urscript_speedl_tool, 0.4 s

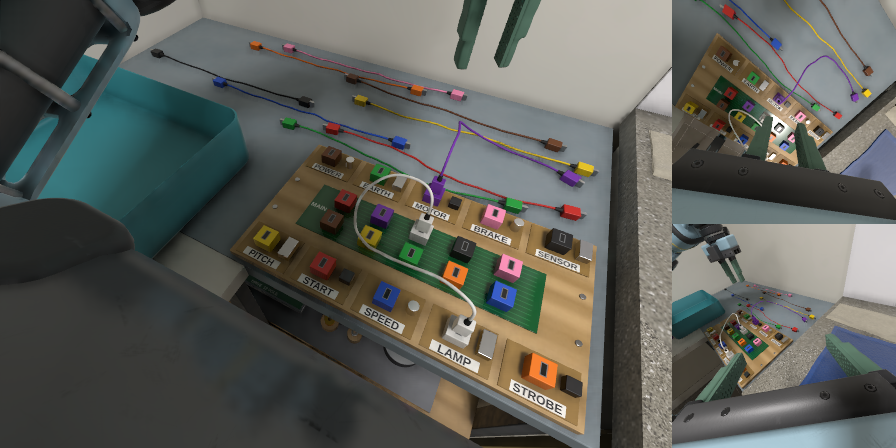R 445 151 12, -34 40 85, 93 -1 38, 110. L 152 161 328, 6 100 2, 100 -6 -1, 31. Base. Head 28 55. Camera 1253, 0 82 57, 100 0 0

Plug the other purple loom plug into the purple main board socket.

speedl(in_tool([0.000, 0.000, 0.000, 0.00, 0.00, 0.00]), a=5) # right
rq_move(0) # right
speedl(in_tool([0.111, 0.016, 0.021, -1.04, 0.15, -0.56]), a=5) # left
rq_move(144) # left
set_base([0.000, 0.000, 0.000])
set_head([0.00, 0.00])
